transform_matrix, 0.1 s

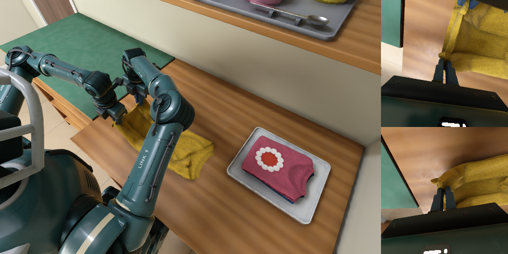R 487 82 894, -6 12 -99, -6 -99 -12, 7. L 367 98 892, 9 12 -99, -6 -99 -13, 7. Base. Camera 94 -387 1492, 51 30 -81, 49 -87 -1
right matrix: 0.996 -0.065 -0.058 0.487 -0.057 -0.991 0.124 0.082 -0.065 -0.121 -0.991 0.894; gripper: 0.007
left matrix: 0.994 -0.060 0.087 0.367 -0.071 -0.990 0.122 0.098 0.079 -0.128 -0.989 0.892; gripper: 0.007
base: 0.000 0.000 0.000

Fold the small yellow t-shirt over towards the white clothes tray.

right matrix: 0.996 -0.065 -0.059 0.487 -0.055 -0.986 0.156 0.065 -0.068 -0.152 -0.986 0.911
left matrix: 0.994 -0.061 0.086 0.366 -0.073 -0.985 0.153 0.081 0.075 -0.159 -0.984 0.910; gripper: 0.006
